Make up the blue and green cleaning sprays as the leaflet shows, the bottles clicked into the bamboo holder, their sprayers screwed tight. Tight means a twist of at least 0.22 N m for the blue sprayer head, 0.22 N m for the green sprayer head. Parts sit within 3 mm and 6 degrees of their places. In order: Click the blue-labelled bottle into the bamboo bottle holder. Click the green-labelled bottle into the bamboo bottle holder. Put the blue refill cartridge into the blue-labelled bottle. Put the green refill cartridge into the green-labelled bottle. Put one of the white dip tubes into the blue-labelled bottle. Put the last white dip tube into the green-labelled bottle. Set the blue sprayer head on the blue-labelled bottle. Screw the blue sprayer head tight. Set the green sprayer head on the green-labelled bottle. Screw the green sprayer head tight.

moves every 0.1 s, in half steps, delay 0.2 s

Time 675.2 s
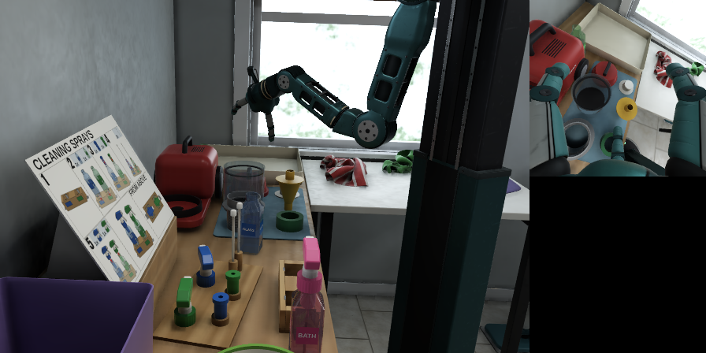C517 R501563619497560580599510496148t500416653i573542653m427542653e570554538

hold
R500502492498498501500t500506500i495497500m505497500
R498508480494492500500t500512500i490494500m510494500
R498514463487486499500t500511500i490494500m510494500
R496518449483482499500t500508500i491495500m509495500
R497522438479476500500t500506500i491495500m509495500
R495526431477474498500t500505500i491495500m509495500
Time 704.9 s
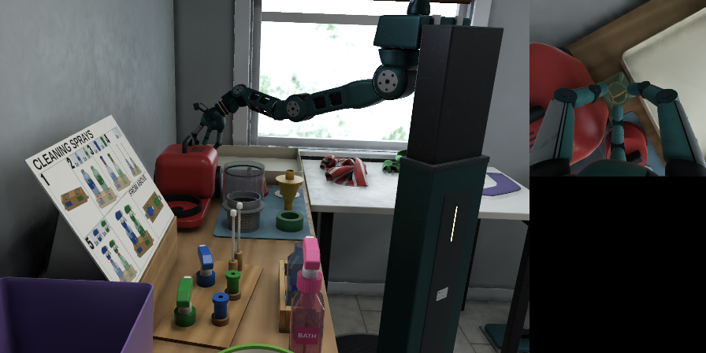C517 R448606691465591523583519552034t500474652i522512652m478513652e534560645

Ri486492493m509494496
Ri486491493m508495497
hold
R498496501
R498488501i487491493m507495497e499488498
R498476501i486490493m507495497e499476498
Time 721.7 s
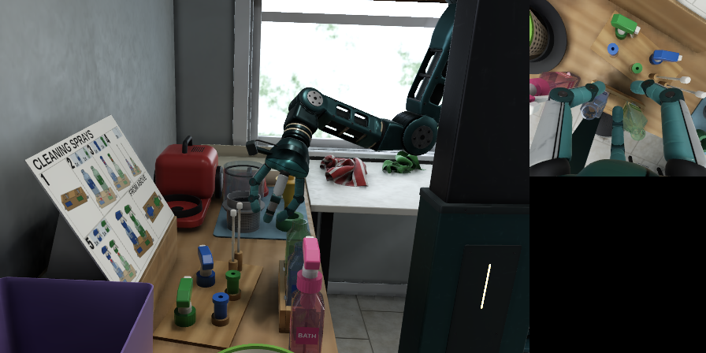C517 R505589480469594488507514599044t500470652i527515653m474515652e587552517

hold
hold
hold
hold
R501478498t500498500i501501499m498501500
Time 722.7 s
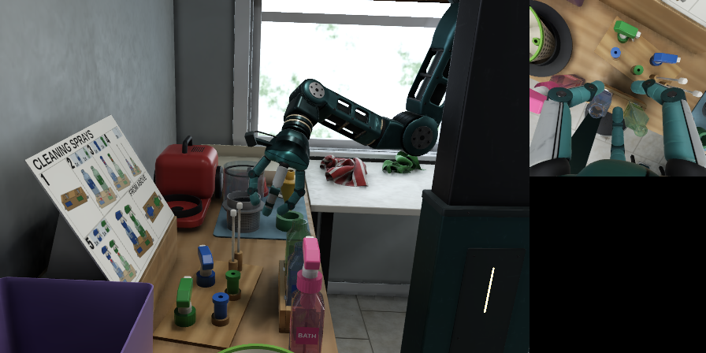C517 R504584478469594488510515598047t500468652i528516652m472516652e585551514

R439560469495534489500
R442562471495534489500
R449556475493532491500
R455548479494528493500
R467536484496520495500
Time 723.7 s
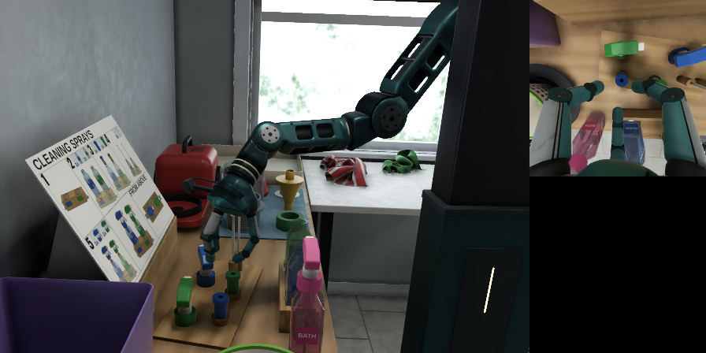C517 R481606467481598492555517582048t500468652i528516653m472516652e564540505

hold
hold
R500504500
R500518500e500518500
R500534500e500536500
R502544501e500546500
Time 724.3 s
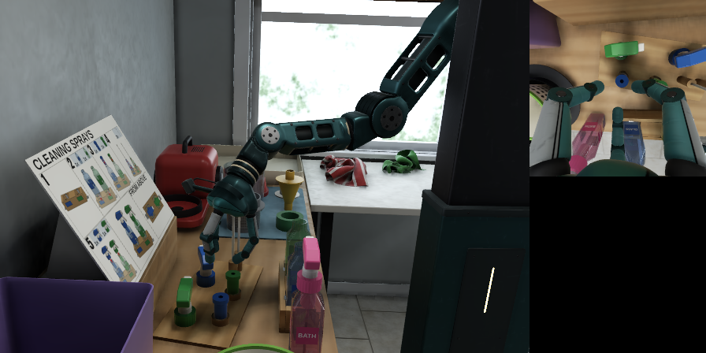C517 R481606467481598492555518582048t500468652i528516653m472516652e564540505

R500538500e500542500
R500528500e500532500
hold
hold
hold
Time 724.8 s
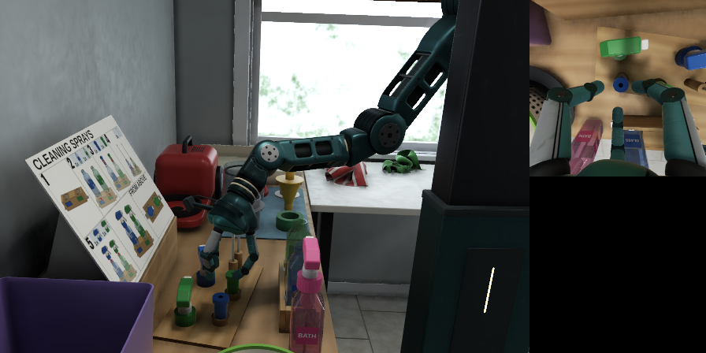C517 R481615467481598492555517582048t500468652i528516653m472516652e564550505

hold
hold
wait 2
R501520502500504500500
R501542502499508498500
R501554502499508498500
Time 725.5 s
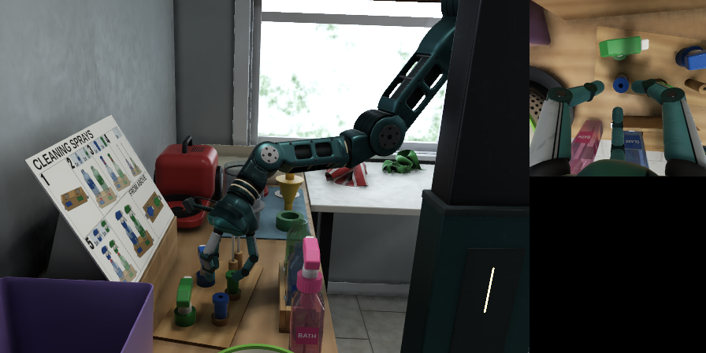C517 R481616467480598492555518582048t500468652i528516653m472516652e564550505

R499552502
R501548502500502500500
R501538502
R500522500
hold
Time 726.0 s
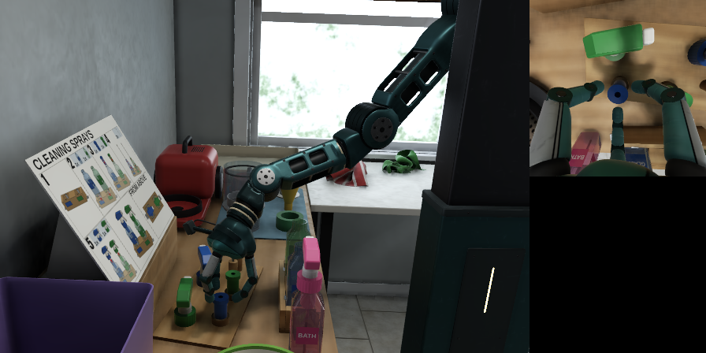C517 R481629467482598493559517579048t500468652i528516653m472516652e559546503

hold
hold
Rt500505500i495497500m504498500
hold
Rt500505500i495497500m504498500
Rt500505500i495497500m504498500
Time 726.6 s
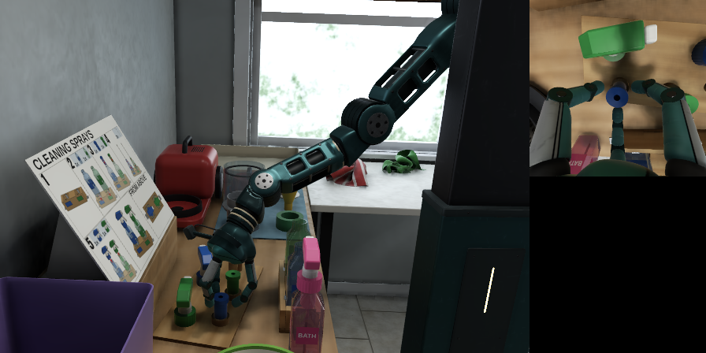C517 R481631467481598493559517579046t500469652i527516653m473516652e557543502

Rt500505500i495497500m504498500
Rt500505500i495497500m504498500
Rt500501500i499499500m501500500
Rt500504498i494497497m505497498
Rt500508496i489494494m511494495
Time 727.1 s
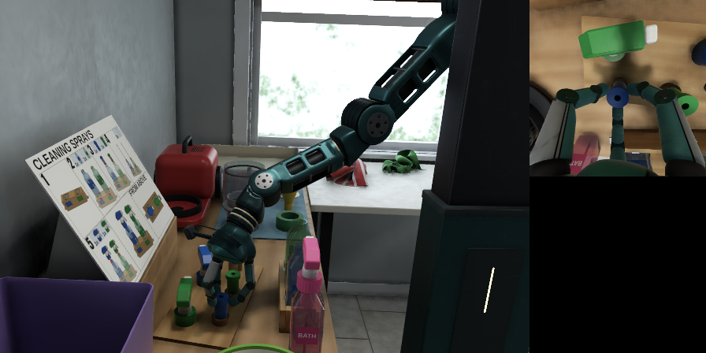C517 R481631467481598493559517579032t500476653i520512653m478513653e557543502

Rt500511495i486492493m514492493
hold
hold
hold
R500480500
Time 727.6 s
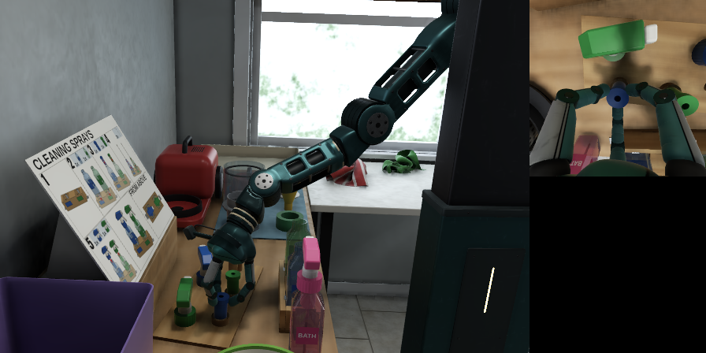C517 R481631467481598493559517579029t500478652i519511652m479512652e557543502

R502458499
R513438501
R524426504
R535418505500498500500
R543412506
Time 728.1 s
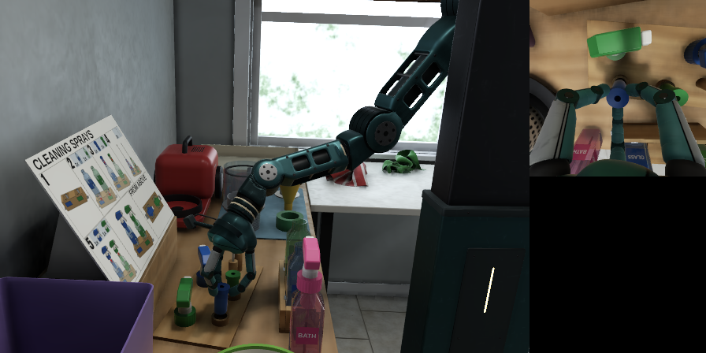C517 R482623467481598493559517579029t500478652i519511652m479512652e563549504

R547410505500496500500
R549410505
R551412504499496498500
R555414505499496498500
R568428506501494498500
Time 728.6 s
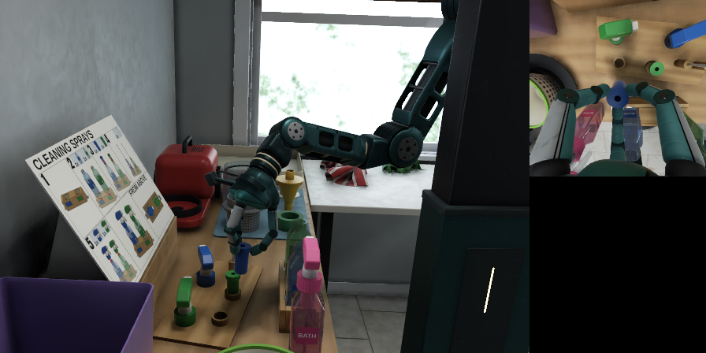C517 R493600469480598492557518580029t500478652i519511652m479512652e577557508

R583448508501492498500
R590472510499492498500
R590490510500492500500
R572506507499492498500
R547516503
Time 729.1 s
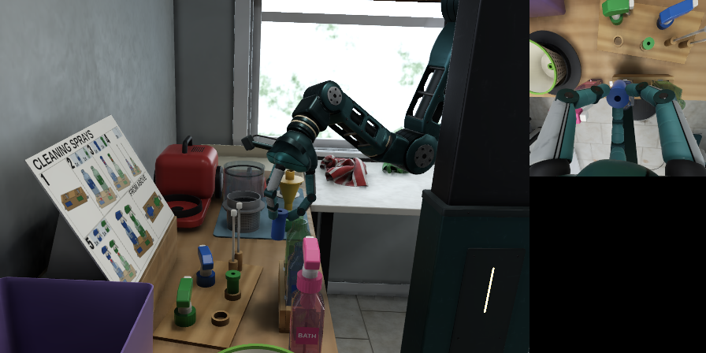C517 R512584471481598491554518582029t500478652i519511652m479512652e587562511

R521514500
R504506501502498499500
R500502500
hold
hold
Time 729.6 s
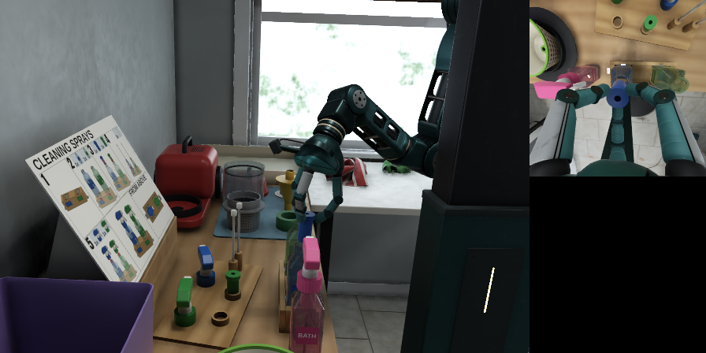C517 R524586472482598491551518584029t500478652i519511652m479512652e597564514

R498506499503500495500
R493512498504500493500
R494516500
R498520499
R500526500
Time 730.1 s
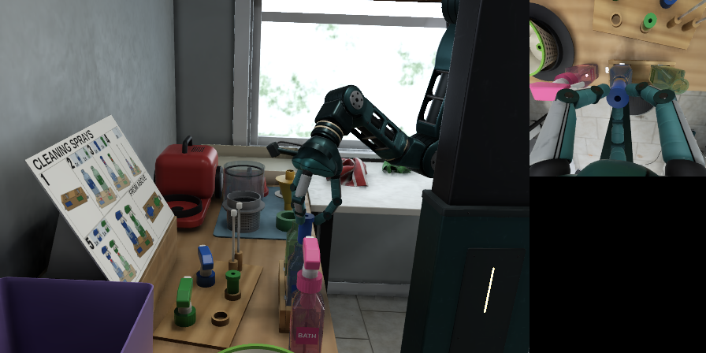C517 R523587472485599493551514585029t500478652i519511652m479512652e595564513

R502534499
R502540501
R501540502
R498532501
R500522500
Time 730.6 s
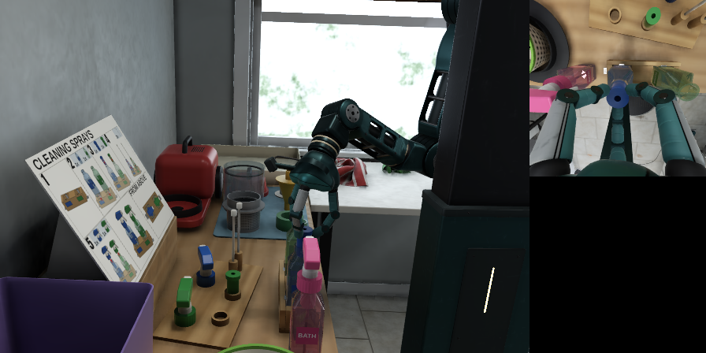C517 R523595472485599493551514585029t500478652i519511652m479512652e597564514

hold
hold
R500502500
hold
Rt500507497i490494495m509494496
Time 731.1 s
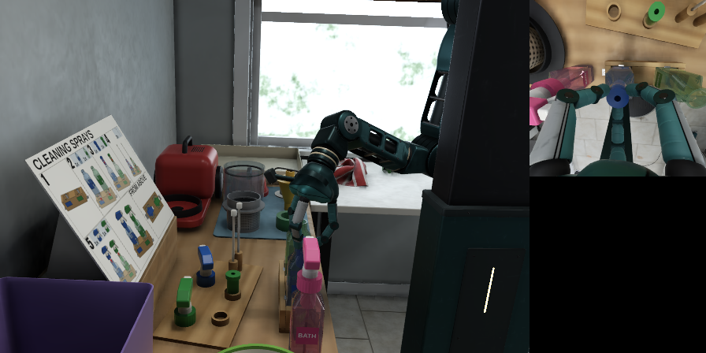C517 R523600472485599493551514585029t500478652i519511652m479512651e599565515

Rt500502499i497498499m503498499
Rt500499500i501500500m499500500
Rt500499500i501501500m499501500
Rt500498500i501501500m499501500
Rt500498500i502501500m498501500
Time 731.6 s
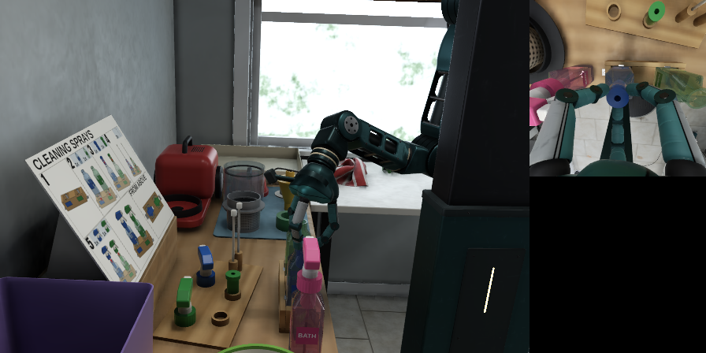C517 R523600472485599493551514585032t500476652i520512652m478513652e599565515

Rt500495500i505503500m496503500
Ri505503500m495503500
Rt500496500m497502500
Ri502501500m499500500
hold
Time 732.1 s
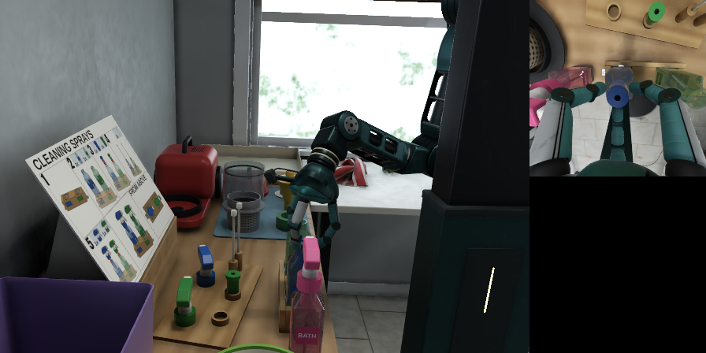C517 R523600472485599493551514585042t500471652i525515652m473515652e599565515

Rm500500501
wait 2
R500480500t500498500i502501500m499500500
R496458501502498499500
R478444510
R456446523502498501500
R431468536
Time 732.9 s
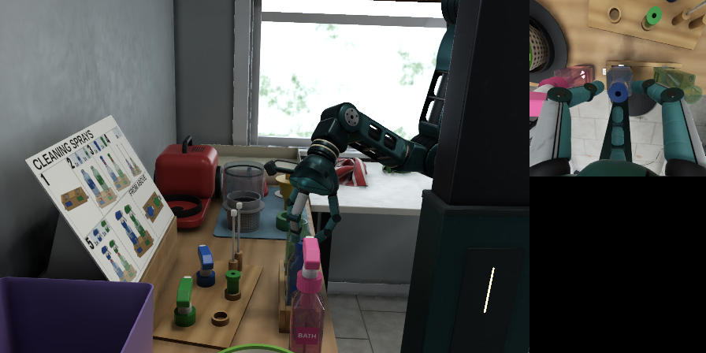C517 R522595472485599493550513586047t500468652i528516653m472516653e598564514

R417498544503500503500
R417528544503498503500
R424550540503496503500
R435568535501492504500
R443576533502490506500
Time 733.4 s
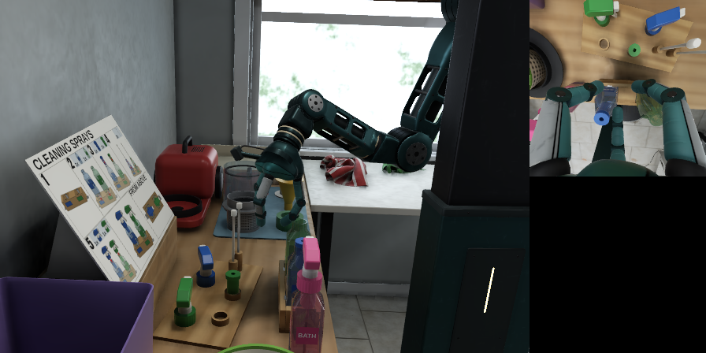C517 R503593482483598495548513587048t500467652i528516653m472516653e583561513

R448578529504492505500
R453572526504492505500
R464556519
R475538513501496502500
R490518507
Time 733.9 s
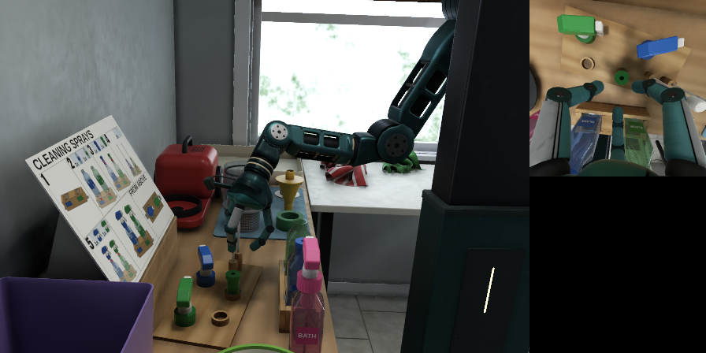C517 R489612490481598496541512590048t500467652i528516653m472516653e574557516

hold
R502500499501500502500
hold
hold
R502524499
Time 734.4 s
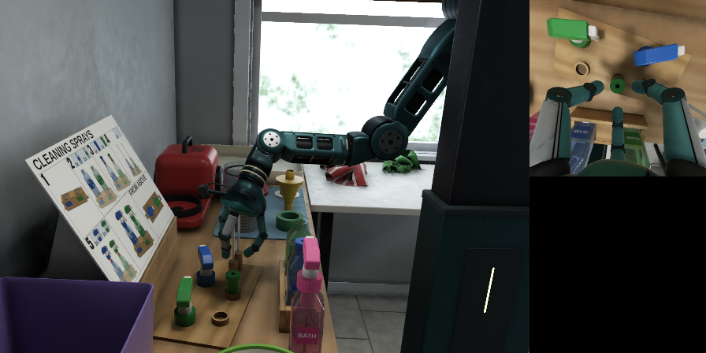C517 R486615492480598496540512591048t500467652i528516653m472516653e570555516

R502546499
R502554499
R502550499
R502546499
R500536500
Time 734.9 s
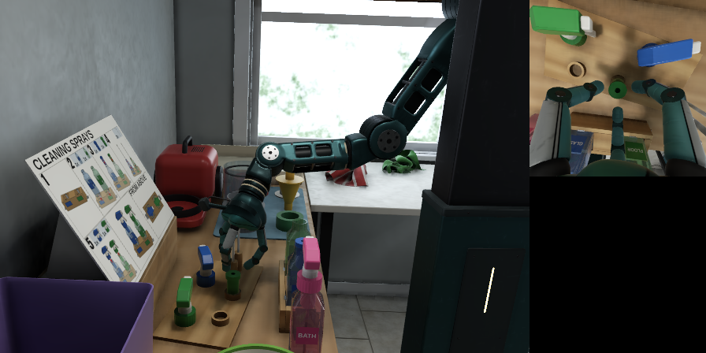C517 R487624492480598496540512591048t500467652i528516653m472516653e570555516

R500520500
R500508500
hold
hold
Rt500502501i497498500m503498500
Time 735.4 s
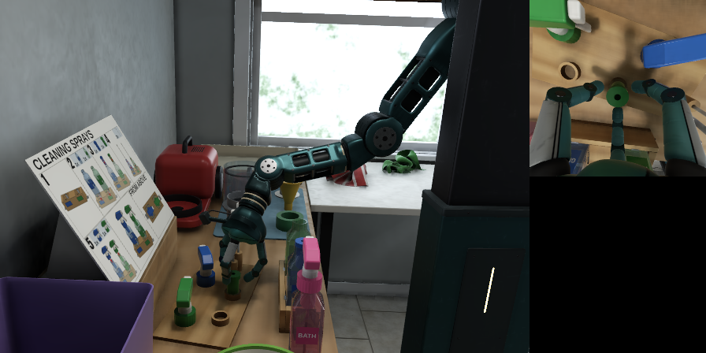C517 R487631492480598496540512591048t500467652i528516653m472516653e567553516

Rt500504501i495497500m505497500
Rt500505500
Rt500506500i495497500m505497500
Rt500506500i495497500m505497500
Rt500505500i495497500m505497500
Rt500506500i495497500m505497500
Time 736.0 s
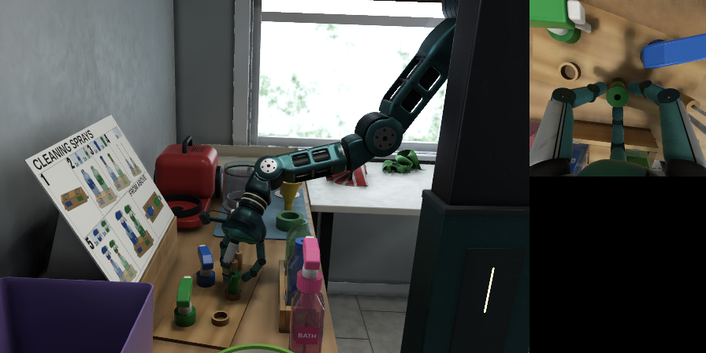C517 R487631492480598496540512591037t500473653i523513653m477513653e567553516

Rt500504498i496498498m504498498
Rt500507496i491495495m509495495
Rt500511494i486492492m515492492
hold
Rt500511496
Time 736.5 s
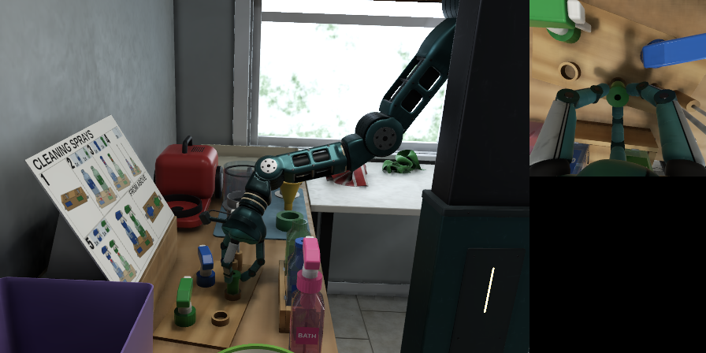C517 R487631492480598496540512591029t500477652i520511652m480511653e567553516

hold
hold
R500478500
R502454499
R516430498498502501500
R530416496500506500500
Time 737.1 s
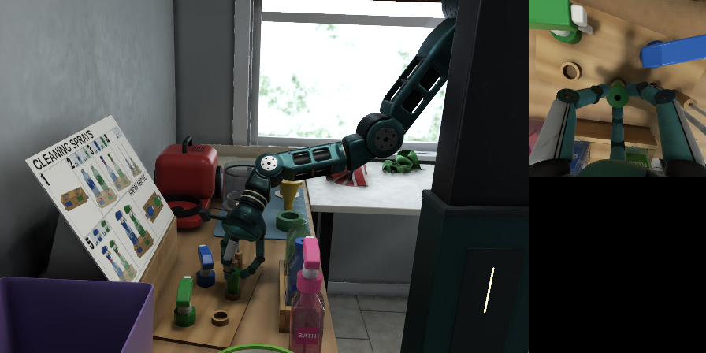C517 R487628491480598496540512591028t500477652i519511652m480511652e568553516

R544408494500510500500
R550406492499512498500
R554408491499512498500
R552408492501514498500
R555412497501516498500
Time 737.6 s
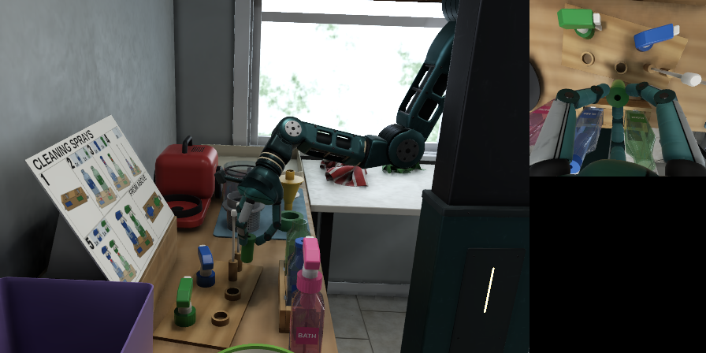C517 R496605490479598497547513588028t500477652i519511652m480511652e580560516

R562418507500518500500
R572440527500524500500
R576462547499530498500
R570482555501528498500
R558498552501524498500
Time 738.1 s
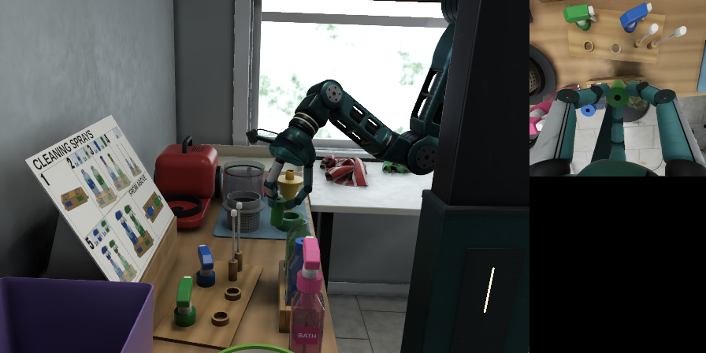C517 R513585493478598501561513578028t500477652i519511652m480511652e591563516

R537512537501518498500
R521516521499510498500t500509496i489494495m512493494
R509512510500504500500t500508497i490495496m511494495
R503504503502502499500t500507497i491495496m510494495
Ri491495496
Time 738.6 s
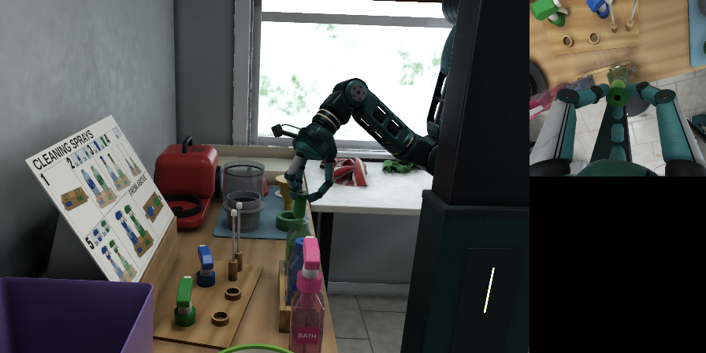C517 R524585503480598504573513567028t500477652i519511652m480511652e604565519

R500500500i491495496
hold
hold
R500506500499500496500
R500512500496500495500
R500516500
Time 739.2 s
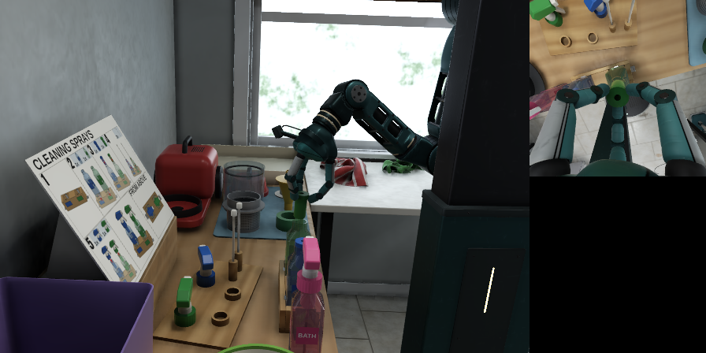C517 R524586503480598505574512566029t500477652i520511652m480511652e605565519

R500520500499500498500
R499528498
R499534498
R502538499
R502538501
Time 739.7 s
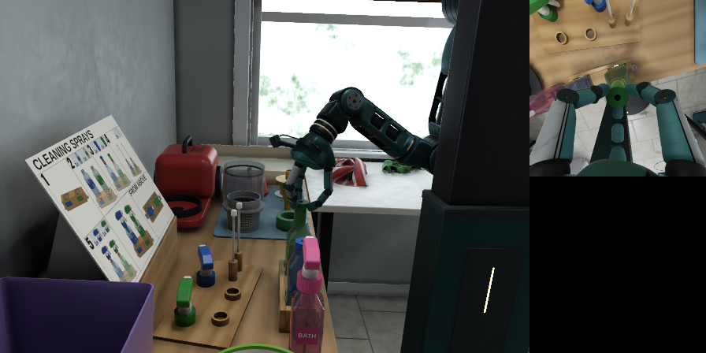C517 R524592503483599503574510566029t500477652i520511652m480511652e606566519

R500530500
R500520500
hold
R500502500
hold
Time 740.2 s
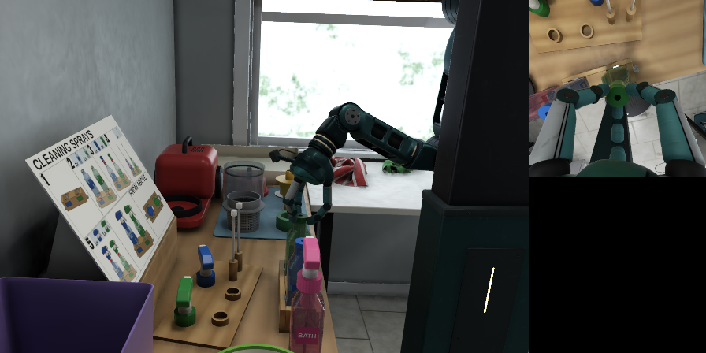C517 R524600503483599503574510566029t500477652i520511652m480511652e609566520

hold
Rt500504499i495498498m505497498
Rt500499500i499500500m501500500
Ri501500500m499500500
Rt500499500i501501500m499501500
Rt500498500i502501500m498501500
Rt500497500i502501500m498501500
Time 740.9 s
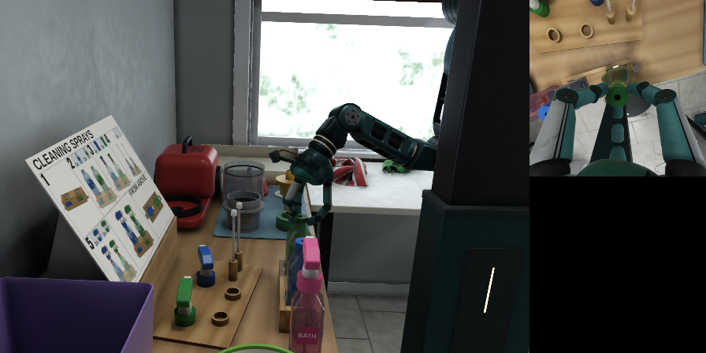C517 R524600503483599503574510566031t500475653i521512653m479512653e609566520

Rt500495500i505503500m495503500
hold
hold
Rt500499500
hold
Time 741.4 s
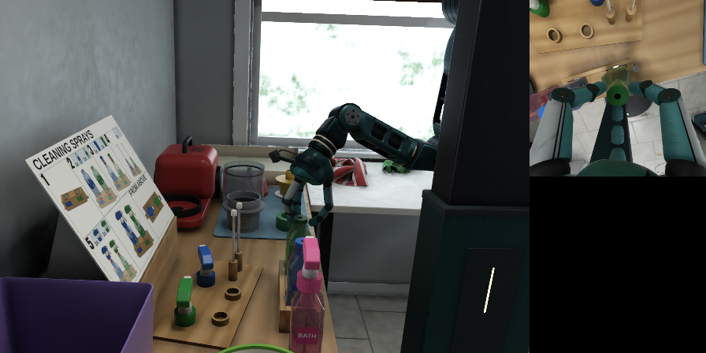C517 R524600503483599503574511566042t500470653i525515653m475515653e609566520

hold
R500478500t500505500i496497500m505497500
R494456502
R465448508497500505500t500505500i495497500m505497500
R433456515495502512500t500502499i497499499m503498499
R408468522496504514500t500506498i493496497m507496497
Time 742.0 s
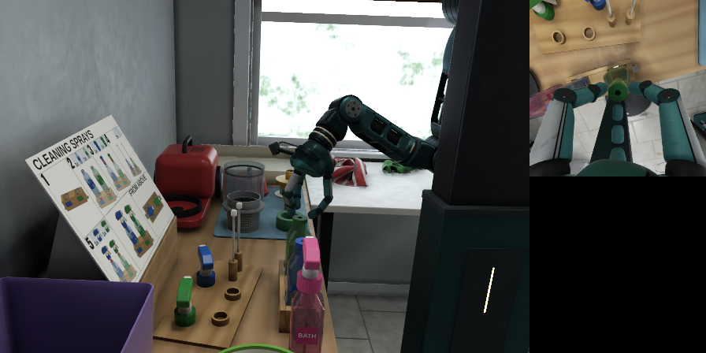C517 R523594504482598503574511566036t500474653i523513653m477513653e607566519

R399478524496502516500t500502499i498499499m502499499
R399482524494502516500t500504499i495497498m506497498
R408482522494502516500t500507497i491495496m509495496
R430486516497500513500t500508497i490494496m510494495
R453490511498500509500t500496502i505503503m494503503
